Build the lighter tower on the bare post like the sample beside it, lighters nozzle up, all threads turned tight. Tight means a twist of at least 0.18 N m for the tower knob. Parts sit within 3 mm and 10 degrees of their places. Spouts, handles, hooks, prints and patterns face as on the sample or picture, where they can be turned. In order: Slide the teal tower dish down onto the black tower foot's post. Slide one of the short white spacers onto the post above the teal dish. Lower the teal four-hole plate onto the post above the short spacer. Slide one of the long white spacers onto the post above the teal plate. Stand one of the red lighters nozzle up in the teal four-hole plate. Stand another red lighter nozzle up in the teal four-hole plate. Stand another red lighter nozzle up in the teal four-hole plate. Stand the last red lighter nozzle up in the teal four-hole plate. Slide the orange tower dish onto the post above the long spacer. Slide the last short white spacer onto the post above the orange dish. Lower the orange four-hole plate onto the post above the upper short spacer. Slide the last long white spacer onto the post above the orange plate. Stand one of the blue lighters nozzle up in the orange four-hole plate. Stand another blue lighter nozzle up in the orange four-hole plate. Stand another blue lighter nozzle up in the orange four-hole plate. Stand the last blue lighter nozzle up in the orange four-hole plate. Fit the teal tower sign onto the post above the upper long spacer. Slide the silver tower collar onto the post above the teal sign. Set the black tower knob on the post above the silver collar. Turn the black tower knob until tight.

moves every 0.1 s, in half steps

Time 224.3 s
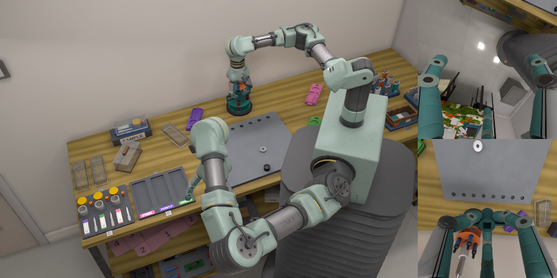C547 R512795594500600499400500509023t500480646i516509646m483510646e583739605 L490741422501600500536500593142t500582647i571459647m429459647e503708358

R506440609502478500500
R508440609502478500500
R506440609502478500500t500510496i489492494m511493494
R506440607502478500500t500509496
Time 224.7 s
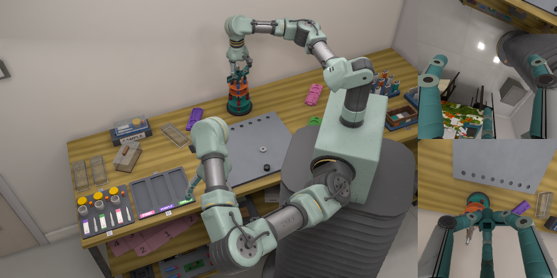C547 R513785615500600499400500495023t500480646i516509646m483510646e583735605 L490741422501600500536500593142t500582647i571459647m429459647e503708358

R507442603502478500500t500511495i488491493m512492493
R505450593502480500500t500512495i486491492m514492493
R505474569502486500500t500514494i483490491m516491492
R503502540502492500500
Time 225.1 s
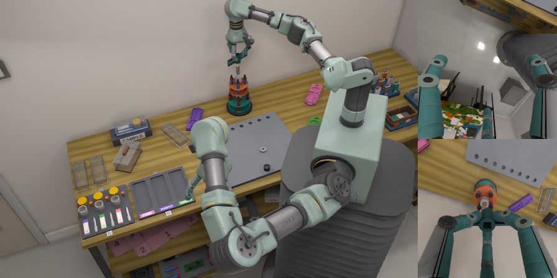C547 R513776632499600499402499482022t500481646i516509646m483510645e576732602 L490741422501600500536500593142t500582647i571459647m429459647e503708358

R503512516
R502506504502498500500t500509496i489492494m509494495
Rt500508496
Ri490493495
